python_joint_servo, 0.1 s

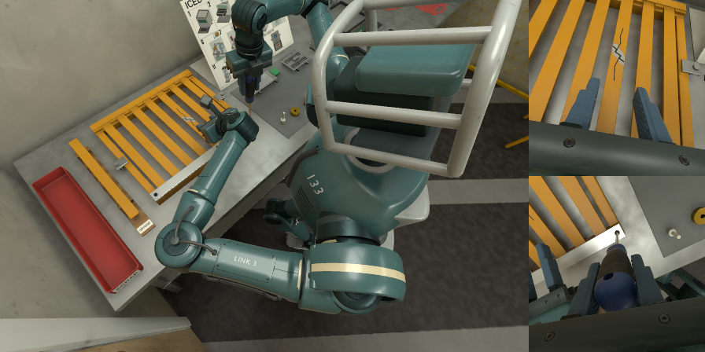R joints 129 72 -97 131 118 -105 -64, 293 -275 196, 1 -2 -100, -81 -58 1, 33. L joints 86 -3 -89 105 -143 75 75, 414 -199 109, 62 -48 -62, -62 -78 -1, 39. Torso joints 323. Base. Camera 213 295 743, 1 -47 -88, -99 -11 4
right.servo_j([2.258, 1.253, -1.699, 2.283, 2.064, -1.837, -1.115])
right.gripper.move(0.033)
left.servo_j([1.508, -0.052, -1.558, 1.829, -2.492, 1.316, 1.311])
left.gripper.move(0.039)
torso.move(0.323)
base.move(0.000, 0.000, 0.000)

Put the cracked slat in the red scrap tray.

right.servo_j([2.210, 1.268, -1.665, 2.290, 2.049, -1.834, -1.414])
right.gripper.move(0.000)
left.servo_j([1.466, -0.074, -1.591, 1.744, -2.531, 1.248, 1.295])
